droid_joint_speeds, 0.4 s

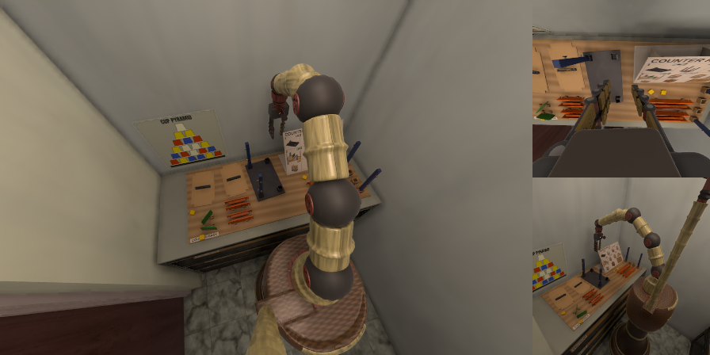R joints 7 36 14 71 1 59 -11, 740 -78 346, 0 1 -100, 6 -100 -1, 42. Torso joints 396. Base. Camera 48 173 1054, 51 -14 -85, -26 -96 0

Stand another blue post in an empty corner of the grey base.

[0.32, -0.02, 0.03, 0.03, -0.01, -0.04, -0.30, 0.68, 0.000, 0.000, 0.000, 0.000]
